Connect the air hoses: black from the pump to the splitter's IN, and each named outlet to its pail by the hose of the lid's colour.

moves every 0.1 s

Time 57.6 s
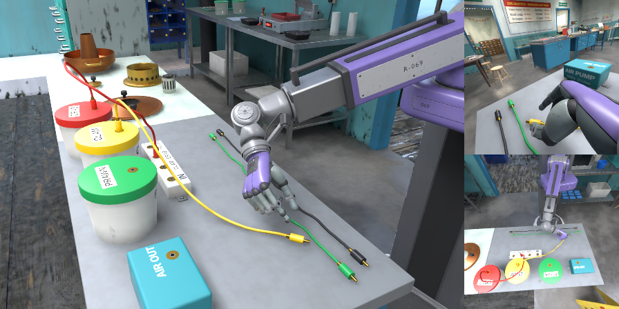C529 R532615401563570467455499411012t515526622i515569623m506536587r492531578l482532570e533573450

R511522481502490501500
R506512492501495500500
R502505497500498500500
hold
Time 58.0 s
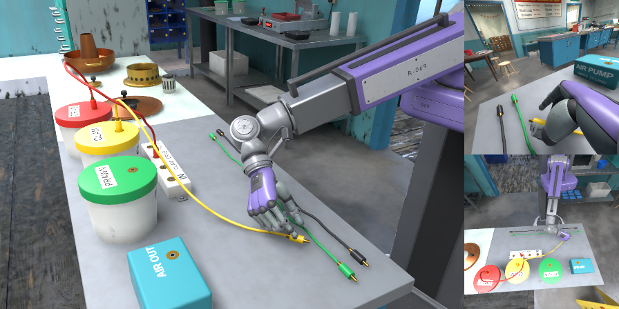C529 R534620398565571473461500408012t515526622i515569623m506536587r492531578l482532570e532578444

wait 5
R500500501
hold
hold
hold
R500504500
R500509499
R500513499
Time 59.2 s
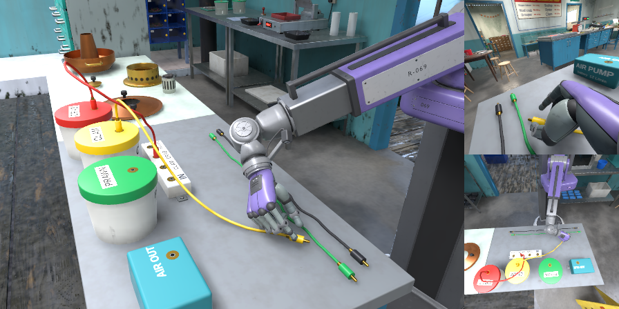C529 R533621398565571472461500408012t515526622i515569623m506536587r492531578l482532570e532580444

R500514499t500501500
R500513500t500505500i500497500
R500510500
R500505500t499504500i500496500
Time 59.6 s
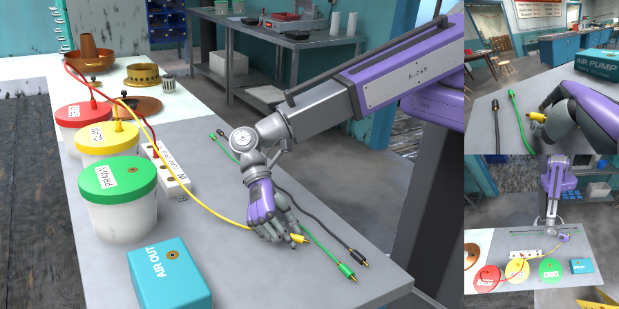C529 R533626397565570472461500408008t517529622i515568623m506536587r492531578l482532570e531584443

Rt498504500i500495499
R500503500t497504500i500494499
Rt497505500i500495500
Rt497505500i500498500
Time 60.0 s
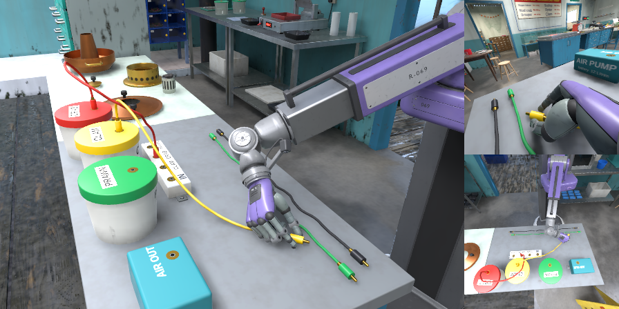C529 R533626397565570472461500408005t518531622i516565623m506536587r492531578l482532570e531584443

Rt497505500
Rt496505499i500496499
Rt496505499i500495499
Rt496506499i500496499
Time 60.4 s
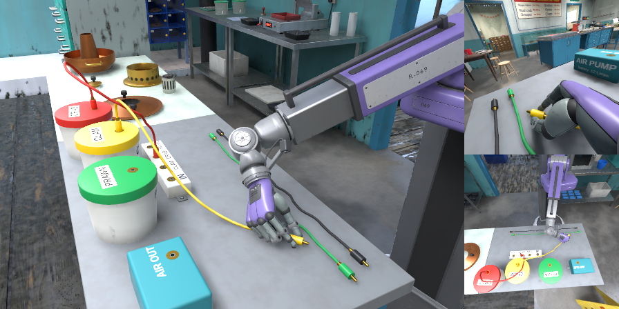C529 R533626397565570472461500408000t519535622i516564622m506536587r492531578l482532570e531584443

Rt497505498i500499500
Rt499518492i502486496m500499497r500499497l501499498
Rt500529485i504473491m500498496r500499496l501499496
Rt502531482i505468487m500498496r500499496l502499496
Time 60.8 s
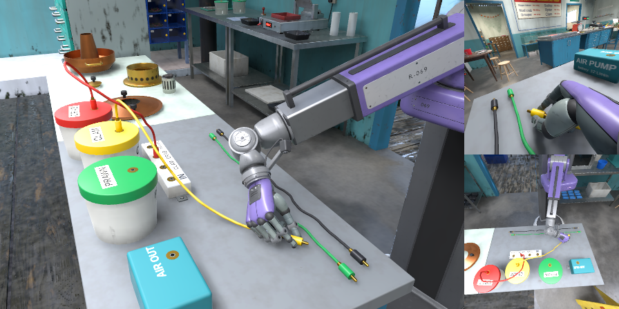C529 R533626397565570472461500408000t518538621i517563622m506536584r492531576l482532568e531584443

Rt502530483m500498496r500499496l502500496
Rm500498496r500499496l502500496
Rm501499496r500499496l501499496
Rt502530483i505468487m501499496r500499496l501499496
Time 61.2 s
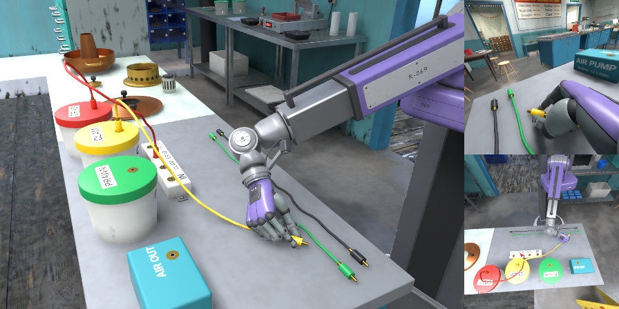C529 R533626397565570472461499408000t518539621i516563622m507533579r492529571l484531562e531584443

R500501502501500501500m500499496r500499496l500499496
R497497504501499504500m500499496r500499496
R492491509502498508500m500499496r500499496l500500498
R484485516502497513500t502528485i505470489m500499496r500500496l500501498
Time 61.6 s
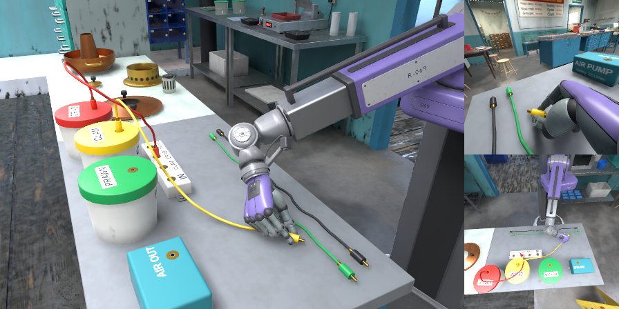C529 R531625399561575474463498407000t518539621i516563622m507532574r492528567l483530558e531582444

R478482521503496517500t500520491i503479494m500499496r500500496
R474481524503496519500t499513495i502486497m500500496l500501498
R473482525503496520500t500515494i503484496r500500497l501500500
R472484526503496520500t500515494i502487497m500501498
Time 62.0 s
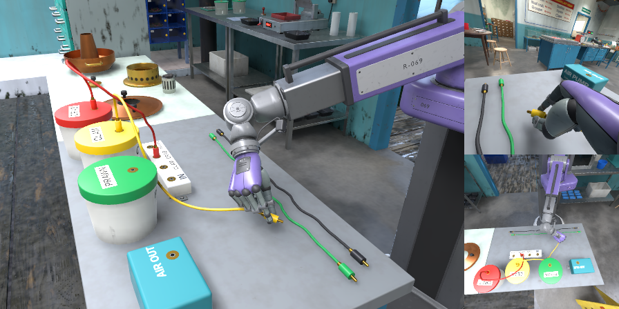C529 R520618409541589480469493405000t517538622i516563622m507532570r492528564l483531556e529571450

R472485526503495520500
R472486526503495520500l500500501
R472487527503495521500
R472488527503496521500
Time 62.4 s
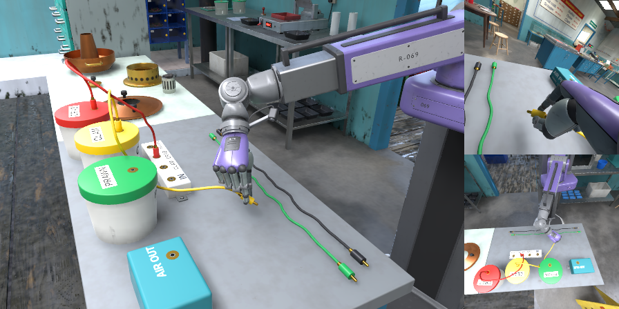C529 R510614418520597485476489403000t516538622i516563622m507532569r492528564l483531556e527563456

R472488526503496520500
R472489526504496520500t501517493i502485496
R472489526504496520500t501516493i502486496
R472490526503496520500t501515494i502486497
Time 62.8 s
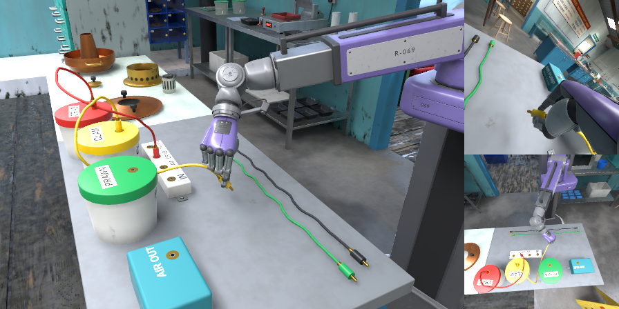C529 R496610429491599490486489402000t517538622i515564622m507532570r492528564l483531556e526558463

R472491527503496520500
R471492527503495521500t501514494
R472492527503495520500
R471493526503496520500
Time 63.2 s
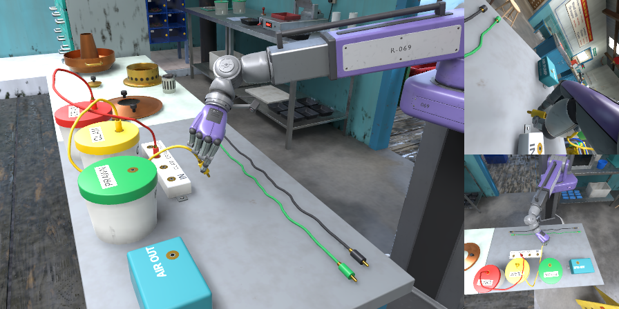C529 R484606440466594492495490401000t517538622i516563622m507532570r492528564l483531556e524557471

R470494527503496520500
R470496526503496521500
R470497527503496521500
R471499526503496520500t502517492i502485496
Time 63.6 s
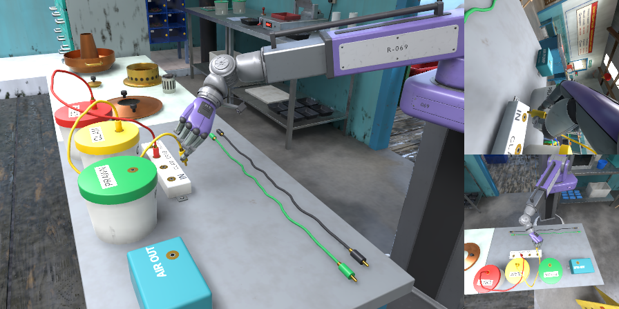C529 R471605450442581493503493400000t517538622i516563622m507532570r492528564l483531556e521558479

R470502526504496520500t502515494i502487497
R471506523503496519500
R474509519503497517500t501514494
R482511512502497513500
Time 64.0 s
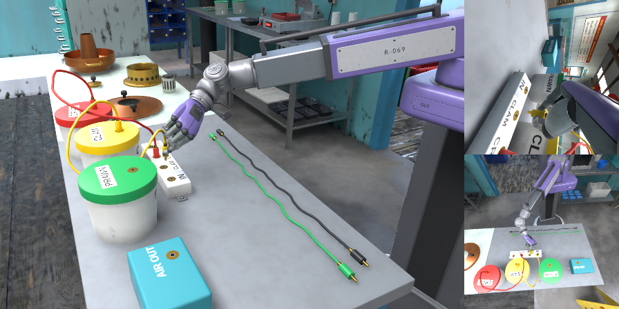C529 R460607458425566492509499400000t517538621i516564622m507532570r492528564l483531556e517564486

R491510506502499509500
Rt500516494i502484496
R501501500500500501500
hold
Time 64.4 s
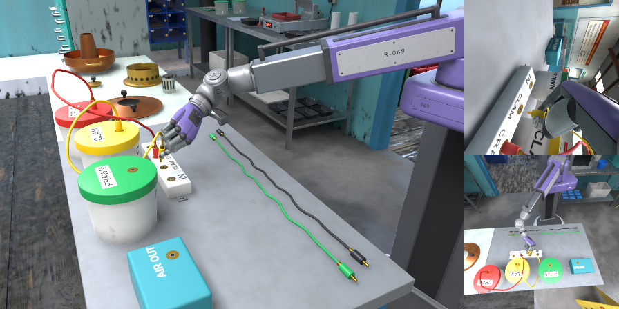C529 R458609459422562492510500401000t516538622i516564622m507532570r492528564l483531556e516568488

hold
hold
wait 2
R501499499
hold
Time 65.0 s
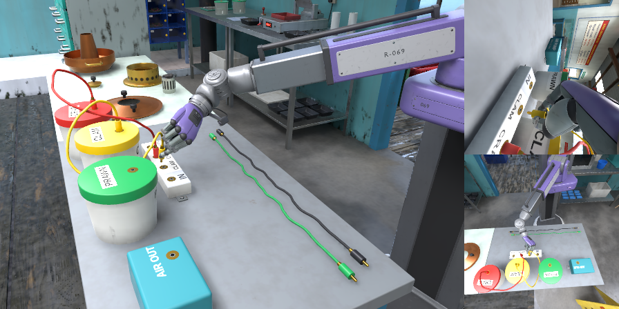C529 R458609459422562492510500401000t515538622i516564622m507532570r492528564l483531556e516568488

hold
hold
R500500500500500499500
R500501501499500497500
R500503501499500493500
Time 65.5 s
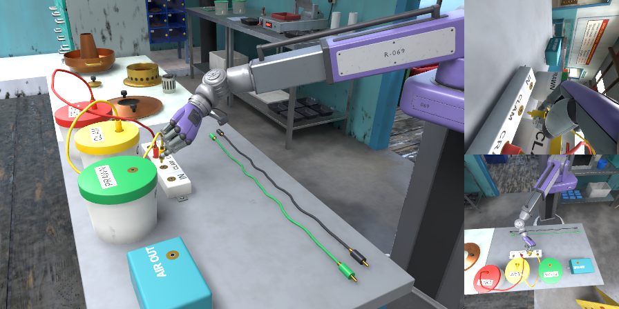C529 R458609459423564492510499401000t515538622i516564622m507532570r492528564l483531556e516568488

R500504502498500491500
R500504502499500492500
R500502501499500494500
hold
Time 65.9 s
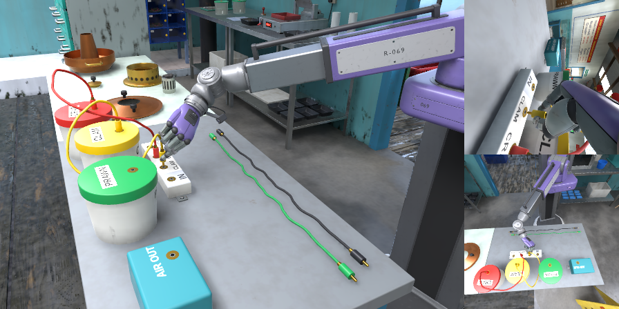C529 R458611460430571491510497401000t515538622i516564622m507532570r492528564l483531556e512568489

R500499500
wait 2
R501501500
R501503500499500500500
R501504500
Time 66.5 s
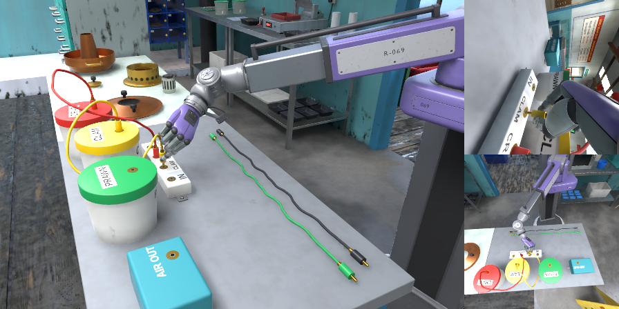C529 R458612460430571490510496401000t515538622i516564622m507532570r492528564l483531556e512568489

R500505500
R500506501
R500506501
R500506501t502518492i503482495
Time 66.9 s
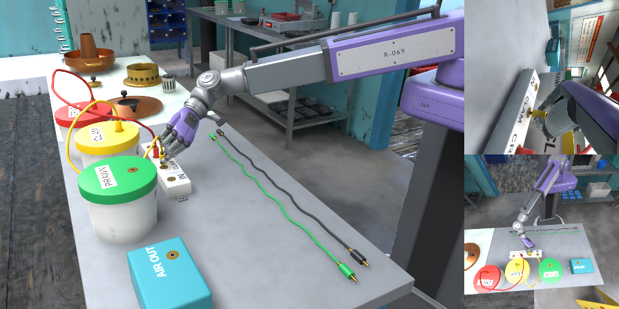C529 R458614460430571490510496401000t514539622i515564622m507532570r492528564l483531556e512570489

R499507501t503521491i503479494
R499507502t504524489i504475492
R499507502t506526487i505471490
Rt506529485i506468488
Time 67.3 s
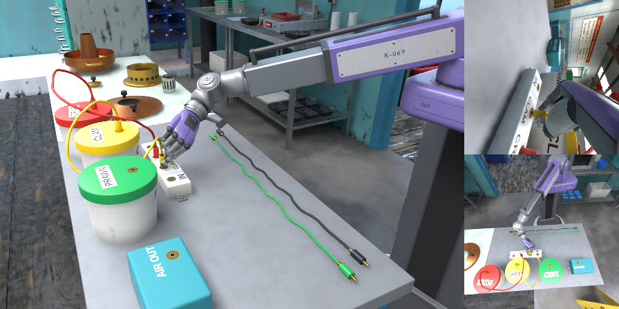C529 R458615460430571490510495401000t513540621i515564623m507532570r492528564l483531556e512572490

Rt507531482i507465486
R498504501
hold
hold
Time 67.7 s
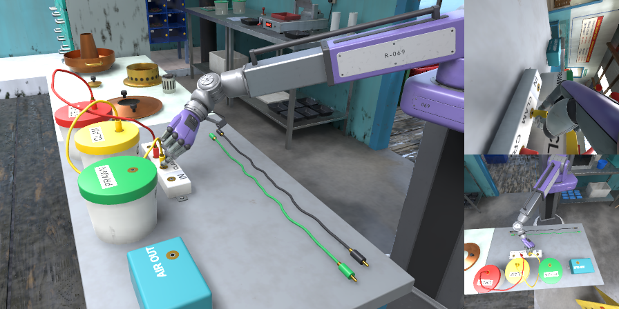C529 R458615460430571490510495401000t513541621i515564623m507533570r492528564l483531556e512572490

R500501501
R500498500t506524487i505470489m500500503r499501501l500500502
R500498500t504507496i502485497m500502506r499501505l500500505
R500498500t502492500i500499500m500501512r499502511l500501509
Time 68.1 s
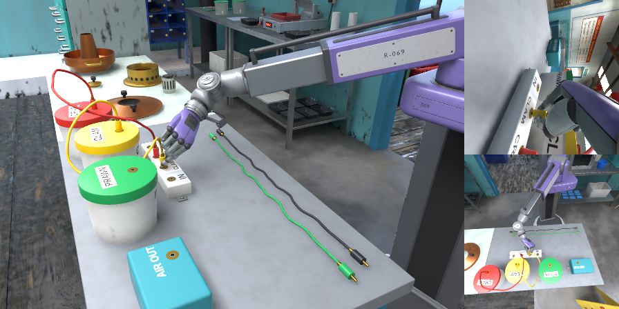C529 R458615460430571490510495401000t514540621i516564623m507533572r492529566l483531558e512571489

Rt501489501i499502500m499503513r500502510l500501512
R500498500t501489501m499503511r500502506l499502510
Rt500493501r500501503l499502508
Rt500498500r500501502l500502506
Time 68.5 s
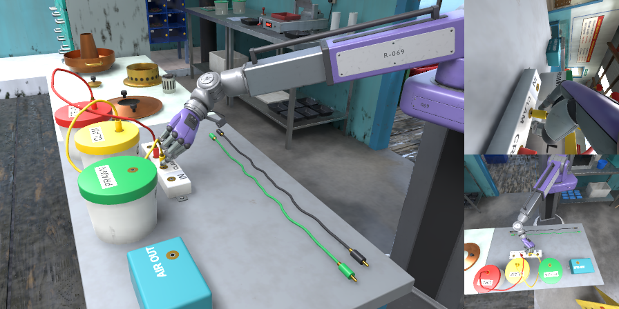C529 R458614460430571490510496401009t515528622i515567623m506536586r492531576l482532569e512571489

R501499500t500501500
Rl500501503
Rl500501502
R500496500501500500500
R500492498502500501500l501501501
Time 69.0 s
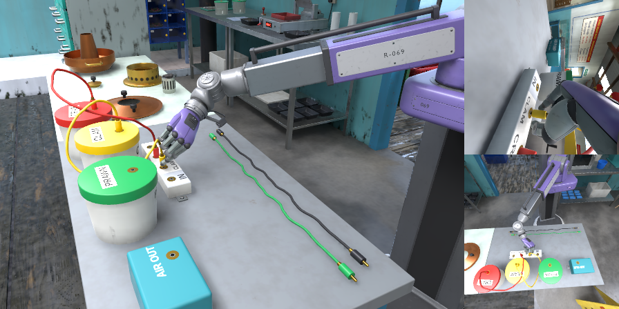C529 R458614460430571490510496401008t515529622i515567623m506536587r492532579l481533573e512570489

R499488497503500501500t500504500l501500499
R499486496503500501500t500505500l501499498
R499488497t500505500
R500493498t500504499i501494499r500499499l501500498
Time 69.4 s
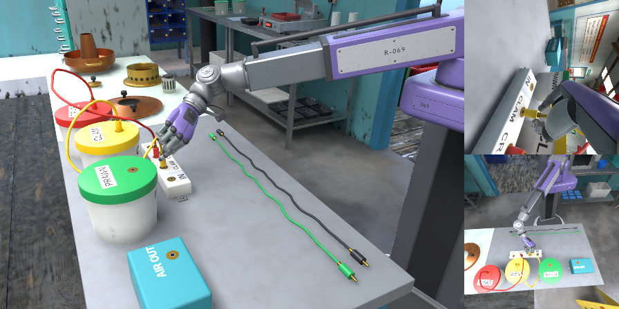C529 R458610459430571493510500401003t515533622i515567623m506536587r492532578l481532571e512566487

Rt501513495i502483496m500499497r500499497l501500497
Rt500501500i500498500m501500500r499500500l501500500
Rt499496501m500500501
Rt501509498i501495499m500499500r500499500l501500500
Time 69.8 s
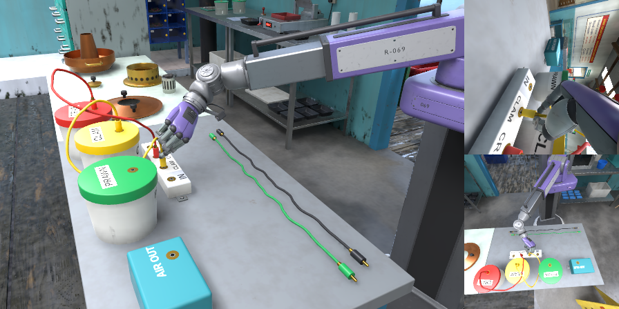C529 R458609459430571493510500400000t515536621i516561622m507536586r491532578l482532570e512565487

Rt502522491i503480494m500498496r500499496l501499497
Rt503527487i504475490l502499496
Rt502520492i503482494m500498496r500499496l502499496
Rt501515495i502488496m500498496r500499496l502500496
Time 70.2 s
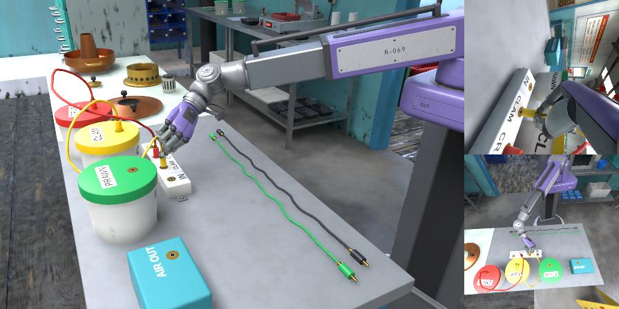C529 R458609459430571493510499400000t516540621i517558622m506535584r491531575l482531567e512565487

Rt500511497i500491498m500498496r500499496l502500496
Rt501512496i502490497m500498496r500499496l501500496
R501499500501499500500t503522491i504480493m501499496r500499496
Rt504531483i506469486m501499496r500499496l500500497
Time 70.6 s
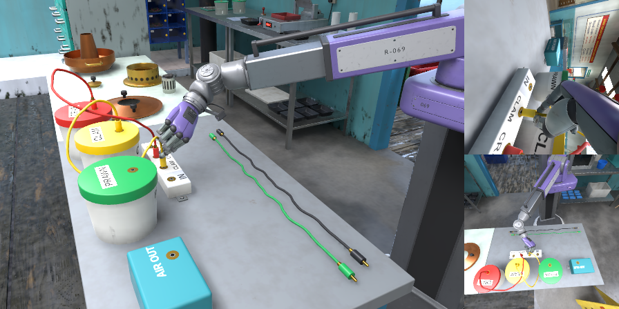C529 R458609459430571493510500401000t516541621i519559622m506534581r492529571l483531561e512565487

R501500500m500499496r500499496
Rt503531482m500499496r500499496l500500497
Ri504469485m500499496r500500496
Rm501499496
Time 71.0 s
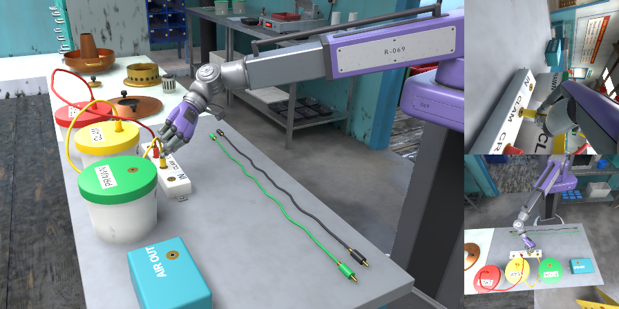C529 R458609459430571493511500401000t513541621i517558622m506534578r492528566l483531558e512565487

Rm501499496r500500497
hold
Rm500499496r500500497
hold
Rm500499496
Rm500499496
R501501500
R500502501
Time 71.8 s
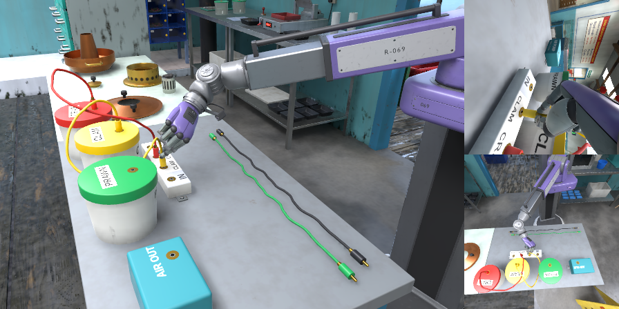C529 R458609459430571493511500401000t513541621i516558622m507533571r492528564l483531557e512565487

R500504502
R500505502
R500505502
R499505502
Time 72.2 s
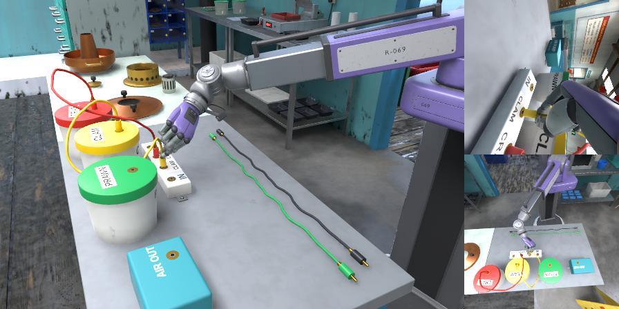C529 R458610459430571492511500401000t512541621i516558622m507533571r492528564l483531557e512566487

R499505502
hold
hold
hold
R499506501
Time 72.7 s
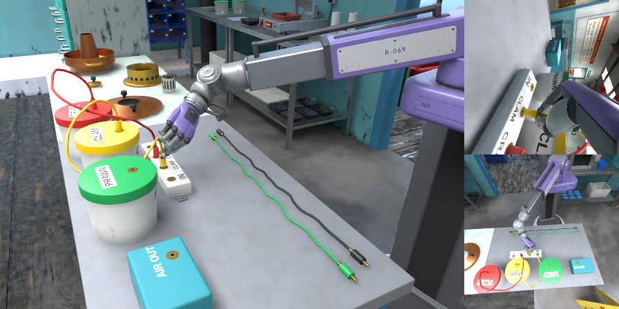C529 R458610459430570492511500401000t512541621i516558622m507533571r492528564l483531557e512566488

R498508501
R498510501
R498512501
R498513502
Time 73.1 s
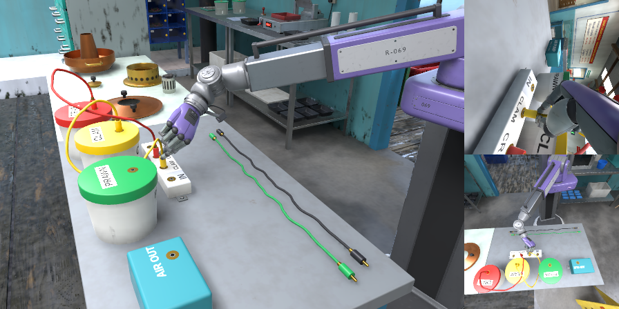C529 R459611459429570492511499401000t511542621i516559622m507533571r492528564l483531557e512567488

R497514502
hold
hold
hold
R498507501t509530483
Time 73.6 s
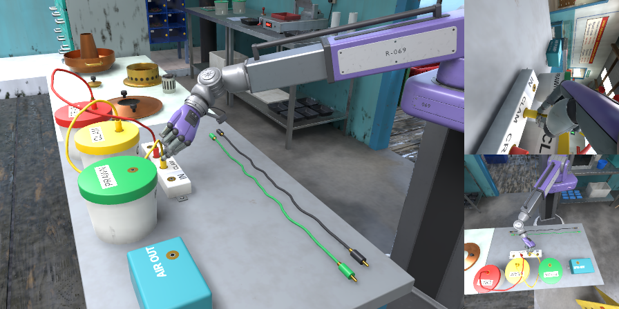C529 R459612459429570492511499401000t511542621i516559622m507533571r492528564l483531557e512568488

R499504501t507521489i504478491m500500502r500501502l501500502
R499501500t505501498i501496499m500501506r500501506l500500505
R500499500t504486501i499509501m500501509r499502513l500501511
R500498500t504484501i498511501m500503513r499502511l500501508
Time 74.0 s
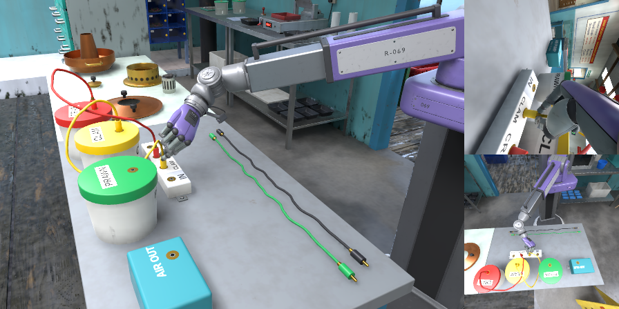C529 R459611459430571492511500401000t513538621i516560622m507534576r492529571l483531562e512567488

R500497500t503484501i499512501m500501508r499502508
R500496500t501493500i500506500m500502507l500501505
R502496500t500499500i500501500m500501503r500501501
R508497501
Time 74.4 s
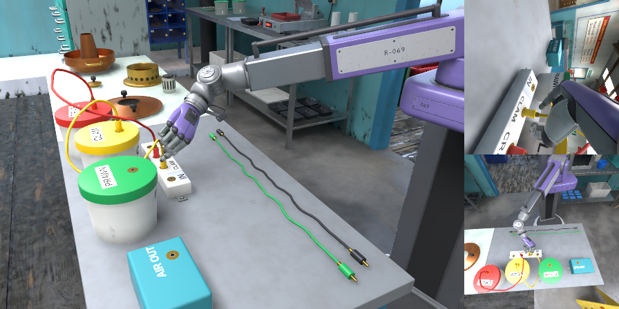C529 R459610459430571493511500401014t516525622i515571623m507536586r491531578l483532568e513566487

R516496502i500498500
R527494503
R535492502499501499500
R535490496496503495500
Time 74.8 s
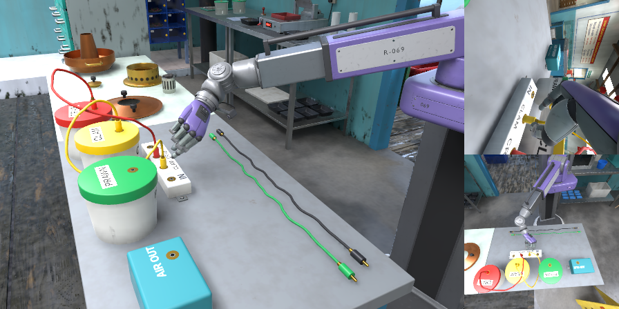C529 R467608460430571493510500401012t515526622i515569623m507536587r491532579l482532570e521564488

R529489489493505490500
R521492484491506486500
R517496482490507484500
R515499481489507482500
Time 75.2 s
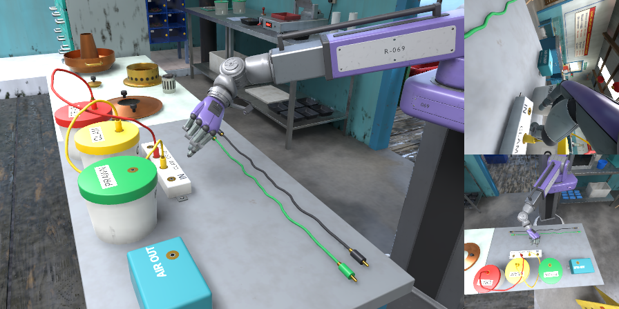C529 R477606455441580490501488401012t515526622i515569623m507536587r491532579l482532570e528561485

R515499481490507482500
R514499480490507482500
R514499480491507482500
R514500481491507482500
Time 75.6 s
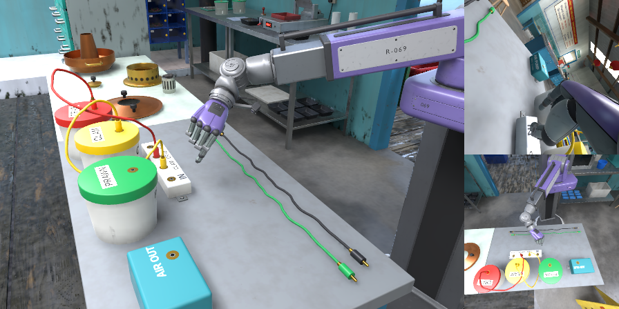C529 R483606447461590483488477404012t515526622i515569623m507536587r491532579l482532570e528560481

R514500482492507482500
R514499482492507482500
R514499481493507482500
R514499482493507481500
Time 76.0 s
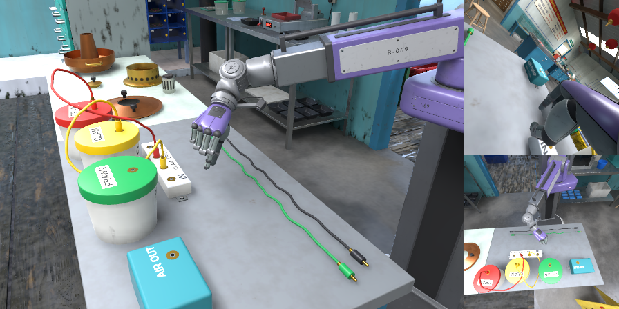C529 R490606440482595476472472408012t515526622i515569623m507536587r491532579l482532570e528560477

R514499482494508481500
R514498483494508481500
R514498483494507481500
R513498484495507481500
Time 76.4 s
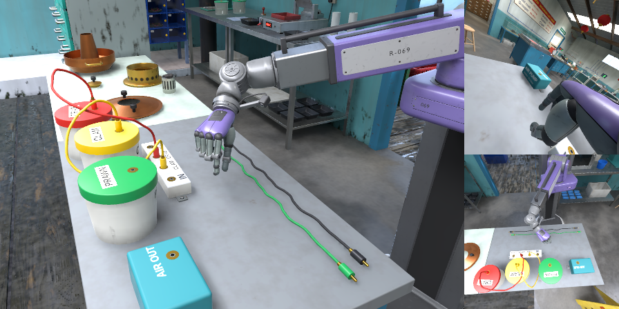C529 R496606433503595469456474414012t515526622i515569623m507536587r491532579l482532570e528560473

R513498483495507481500
R513497483496508481500
R512497483496508480500
R512497484497508480500
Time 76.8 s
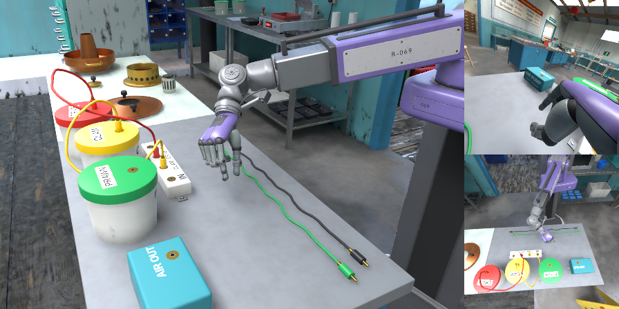C529 R501605426524590463441483421012t515526622i515569623m507536587r491532579l482532570e527561469

R512497484497508481500
R512497485498508481500
R512497485498508480500
R511498485499508480500
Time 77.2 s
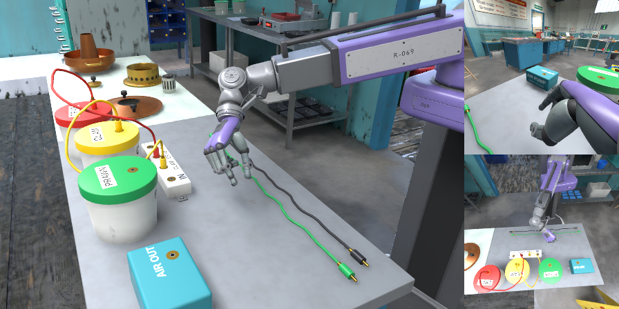C529 R506603419542580457430498428012t515526622i515569623m507536587r491532579l482532570e527561464

R511498485499508481500
R511497486500508481500
R511497486500508480500
R510497486501508480500
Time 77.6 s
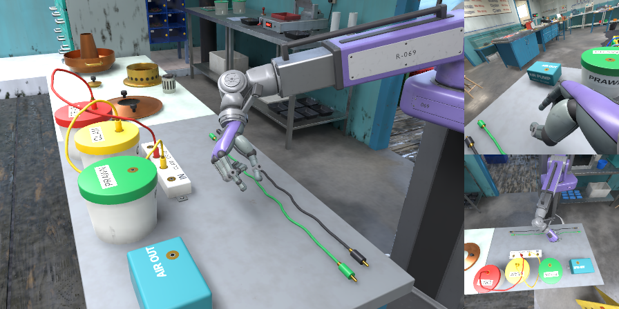C529 R511602413556566451425517436012t515526622i515569623m507536587r491532579l482532570e527561460

R510498486501508481500
R510497487501508481500
R510498487502508481500
R509498487502508481500
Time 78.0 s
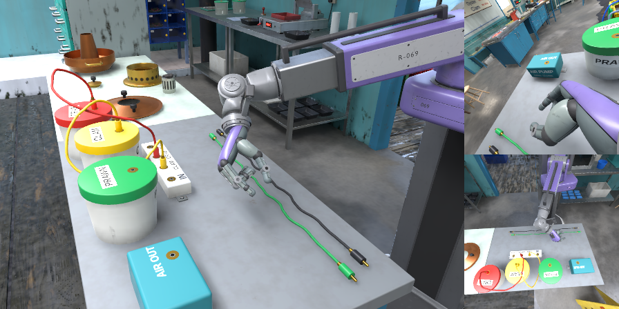C529 R515601408566551445425537445012t515526622i515569623m507536587r491532579l482532570e527562456

R509498487503508481500
R509498488503509481500
R509498488504508481500
R508499488504508481500
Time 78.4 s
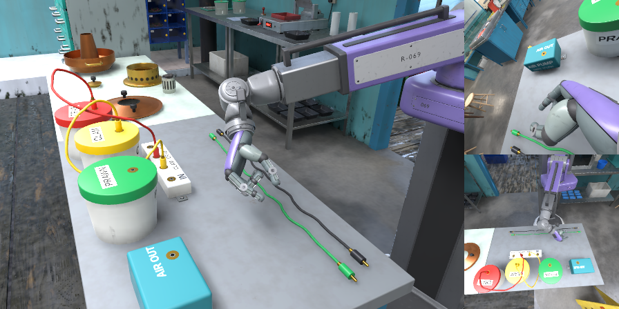C529 R519600403571536439432558455012t515526622i515569623m507536587r491532579l482532570e527563452

R508499488505508481500
R508500488506509481500
R508500488506508481500
R508500488506508482500
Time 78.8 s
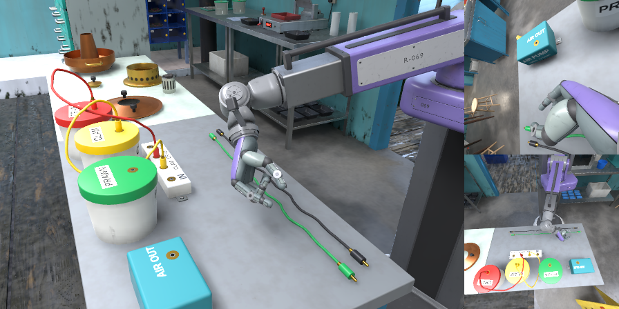C529 R522600397571522433445577467012t515526622i515569623m507536587r491532579l482532570e527563447

R508500489506508482500
R508501489507508482500
R508501490507508482500
R508502490508509482500
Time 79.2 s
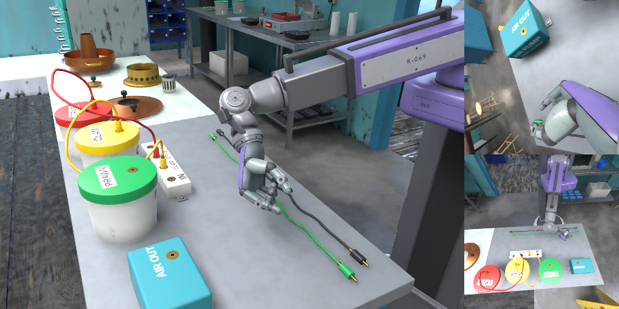C529 R524600393568511427463591480012t515526622i515569623m507536587r491532579l482532570e527564443

R508502490508508483500
R508502490509508483500
R508502491509508483500
R508503491510508483500
